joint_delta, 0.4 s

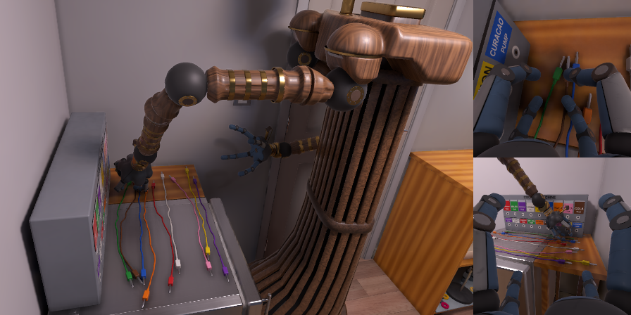R joints 5 -59 10 125 134 -52 3, 318 -182 155, 88 45 17, 44 -59 -68, 195, tips 0 -110 179, 109 0 179, 0 109 179, -109 0 179. L joints 13 94 -142 86 -9 -5 -125, 768 -66 41, 34 -56 -76, -55 -77 31, 62, tips 0 41 179, 41 0 179, 0 -40 178, -39 1 178. Torso joints 445. Base. Camera 485 1170 810, -11 -88 -45, -99 7 10

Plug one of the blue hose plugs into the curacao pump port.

Rt500500500i500500500m500500500r500500500 L546499507526472501489501t500500500i500500500m500499500r494497502 B500500500
